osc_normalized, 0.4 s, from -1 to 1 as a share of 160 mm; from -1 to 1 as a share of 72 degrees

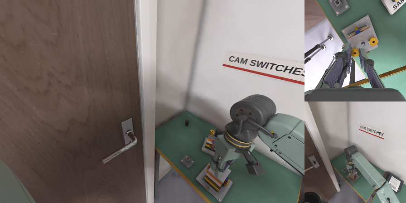R 550 -23 123, -1 0 -100, 70 -72 -1, 18. Base. Camera 231 48 547, 70 46 -55, 54 -84 0

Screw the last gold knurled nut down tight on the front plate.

[-0.001, 0.001, -0.043, 0.000, 0.000, 0.000, 0.79, 0.000, 0.000, 0.000]
